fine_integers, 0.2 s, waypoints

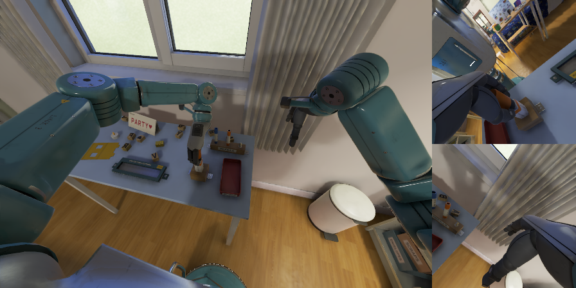R 565 -107 247, 0 0 -100, 100 0 0, 96, tips 15 -12 123, 21 106 124, 4 106 125. L 467 185 125, 0 0 -100, 99 14 0, 26, tips 15 -26 124, 24 -67 125, 7 -68 125. Base. Camera 167 23 548, 66 20 -73, 29 -96 0
56525,-10736,24682,-22214,-22207,12,9600,1503,-1201,12308,2121,10563,12425,404,10633,12533,46730,18458,12478,-20557,-23747,-12,2627,1489,-2614,12428,2397,-6703,12494,665,-6778,12497,0,0,0

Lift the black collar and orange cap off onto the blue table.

56518,-10743,24717,-22215,-22207,12,9600,1500,-1198,12309,2123,10560,12426,403,10630,12534,46730,18458,12478,-20139,-24103,-12,703,1689,-4614,11828,2297,-5903,12294,565,-5977,12197,-13,2,0
